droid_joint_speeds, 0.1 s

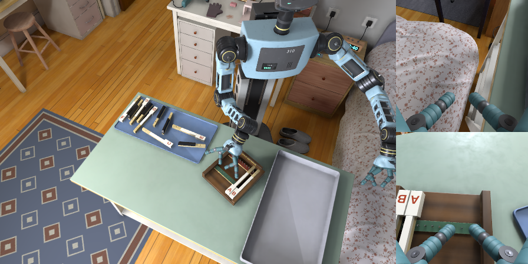R joints 4 1 -10 116 -34 -95 137, 491 -294 98, 45 -51 -74, -74 -68 2, 112, tips 19 -88 118, 19 88 118, -19 17 131, -19 -17 131. L joints 38 51 -35 79 -121 48 -90, 663 367 125, 70 -15 -69, -20 -98 1, 112, tips 19 88 119, 19 -88 119, -19 -17 132, -19 17 131. Torso joints 736. Base. Camera 1061 -457 1254, -55 5 -83, 9 100 0

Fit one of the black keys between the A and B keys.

[-0.65, 0.32, 0.59, 0.68, 0.65, 0.08, -0.29, 0.00, 0.000, 0.000, 0.000, 0.000, 0.000, 0.000, 0.000, 0.000, 0.000, 0.000, 0.000, 0.000, 0.01, 0.00, 0.00, 0.00, 0.00, 0.01, 0.00, 0.00, 0.000, 0.000, 0.000, 0.000, 0.000, 0.000, 0.000, 0.000, 0.000, 0.000, 0.000, 0.000, -0.002, 0.000, 0.000, 0.00]
